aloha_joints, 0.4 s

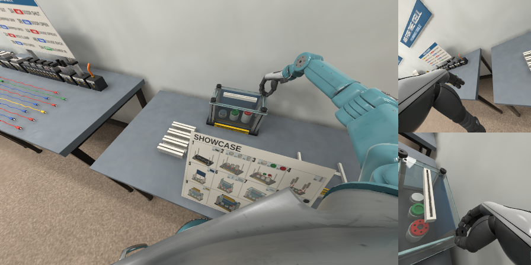R joints 63 61 -49 53 83 -55 -21, 575 -562 963, 0 0 -100, 100 6 0, 20, tips 15 30 124, 24 64 125, 6 65 125. L joints 67 70 -18 118 77 -105 34, 424 377 1212, 0 0 -100, -100 0 0, 96, tips 15 12 123, 21 -106 124, 4 -106 125. Torso joints 341. Base. Head -20 52. Camera 128 -25 1390, 58 -21 -79, -34 -94 0
[1.167, 1.219, -0.313, 2.066, 1.347, -1.834, 0.594, 1.00, 0.015, 0.012, 0.123, 0.021, -0.106, 0.124, 0.004, -0.106, 0.125, 1.106, 1.057, -0.854, 0.918, 1.452, -0.961, -0.366, 0.21, 0.015, 0.030, 0.124, 0.024, 0.064, 0.125, 0.006, 0.065, 0.125, 0.341, 0.000, 0.000, 0.000, -0.347, 0.906]

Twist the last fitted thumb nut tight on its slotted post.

[1.165, 1.221, -0.312, 2.067, 1.347, -1.832, 0.594, 1.00, 0.015, 0.012, 0.123, 0.021, -0.106, 0.124, 0.004, -0.106, 0.125, 1.042, 1.049, -0.843, 1.194, 0.804, -1.121, 0.771, 0.05, 0.017, 0.045, 0.119, 0.022, 0.054, 0.123, 0.006, 0.057, 0.122, 0.342, 0.000, 0.000, 0.000, -0.346, 0.906]
